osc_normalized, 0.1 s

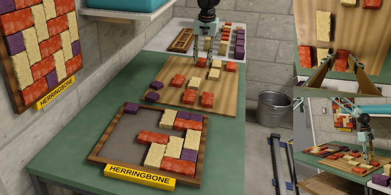R 751 -545 52, 0 -12 -99, 100 -3 0, 51. Base. Camera 621 846 622, 27 -81 -52, -95 -32 1

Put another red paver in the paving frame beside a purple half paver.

[-0.002, 0.007, 0.067, 0.000, 0.000, 0.000, 0.54, 0.000, 0.000, 0.000]
